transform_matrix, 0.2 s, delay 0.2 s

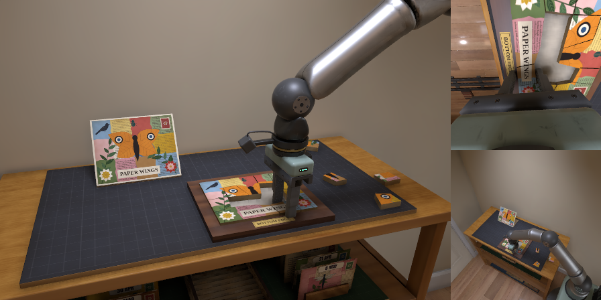R 622 -57 39, 0 0 -100, 6 -100 0, 45. Base. Camera 942 545 449, -28 -87 -40, -95 30 1
matrix: 0.998 0.060 -0.002 0.622 0.060 -0.998 -0.004 -0.057 -0.002 0.004 -1.000 0.039; gripper: 0.045
base: 0.000 0.000 0.000

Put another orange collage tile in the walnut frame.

matrix: 0.999 0.051 -0.002 0.613 0.051 -0.999 -0.004 -0.056 -0.002 0.004 -1.000 0.058; gripper: 0.055
